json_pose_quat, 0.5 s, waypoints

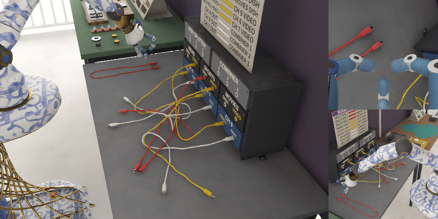R 644 269 918, 53 -1 -85, 40 -88 26, 28, tips 0 -22 133, 19 11 133, -19 11 133. Base. Camera 318 -1071 1628, 23 76 -60, 96 -29 -1
{"arm": {"position": [0.644, 0.269, 0.918], "rotation": [0.072, 0.932, 0.235, 0.267], "gripper": 0.028, "thumb": [0.000, -0.022, 0.133], "index": [0.019, 0.011, 0.133], "middle": [-0.019, 0.011, 0.133]}, "base": [0.000, 0.000, 0.000]}

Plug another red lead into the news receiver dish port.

{"arm": {"position": [0.653, 0.319, 0.867], "rotation": [0.082, 0.927, 0.243, 0.273]}}
